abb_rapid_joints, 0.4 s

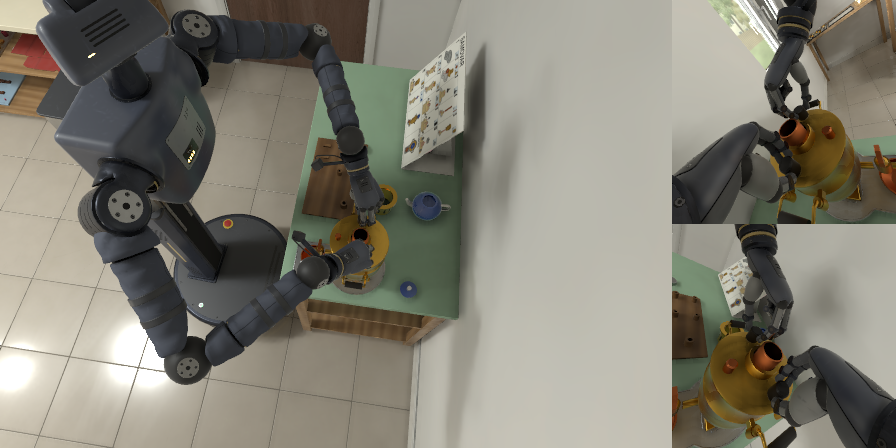R joints 43 46 -59 107 54 -45 7, 538 -111 252, 14 14 -98, 68 70 20, 20, tips 15 30 124, 24 64 126, 6 65 125, -10 41 57, -21 40 52. L joints 63 37 -84 101 58 -36 12, 534 13 252, 11 -17 -98, -54 82 -20, 20, tips 15 -30 124, 24 -65 125, 6 -64 125, -10 -41 58, -22 -41 53. Torso joints 826. Base. Camera 542 -484 1313, -7 40 -92, 98 19 1
T_ROB_R: MoveAbsJ [42.9,46.4,-58.8,106.7,54.0,-44.6,7.0], vmax, fine, tool0;
T_ROB_R: g_MoveTo 19.8;
T_ROB_R: Set_thumb [15.0,29.6,124.0];
T_ROB_R: Set_index [24.1,64.2,125.6];
T_ROB_R: Set_middle [6.2,64.7,125.1];
T_ROB_R: Set_ring [-9.8,41.3,57.1];
T_ROB_R: Set_little [-21.3,40.2,51.8];
T_ROB_L: MoveAbsJ [63.2,37.0,-84.2,100.8,57.8,-35.7,12.5], vmax, fine, tool0;
T_ROB_L: g_MoveTo 19.8;
T_ROB_L: Set_thumb [14.7,-30.0,123.8];
T_ROB_L: Set_index [23.9,-65.2,125.3];
T_ROB_L: Set_middle [6.1,-64.4,124.7];
T_ROB_L: Set_ring [-9.8,-40.9,57.7];
T_ROB_L: Set_little [-21.7,-41.0,52.7];
Set_torso [826.1];
Set_base [0.0,0.0,0.0];

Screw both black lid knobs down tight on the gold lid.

T_ROB_R: MoveAbsJ [34.0,38.6,-52.4,114.4,19.3,-63.9,42.8], vmax, fine, tool0;
T_ROB_R: g_MoveTo 5.4;
T_ROB_R: Set_thumb [16.3,38.4,121.1];
T_ROB_R: Set_index [23.1,58.2,123.6];
T_ROB_R: Set_middle [6.1,59.7,123.1];
T_ROB_R: Set_ring [-10.8,42.8,55.3];
T_ROB_R: Set_little [-21.2,41.0,51.0];
T_ROB_L: MoveAbsJ [65.0,33.5,-82.1,86.3,102.5,-42.4,-45.4], vmax, fine, tool0;
T_ROB_L: g_MoveTo 4.6;
T_ROB_L: Set_thumb [15.8,-44.2,119.8];
T_ROB_L: Set_index [22.3,-56.2,122.4];
T_ROB_L: Set_middle [5.7,-58.4,122.7];
T_ROB_L: Set_ring [-9.8,-41.7,56.1];
T_ROB_L: Set_little [-21.5,-41.4,51.6];
Set_base [-0.1,0.0,0.0];
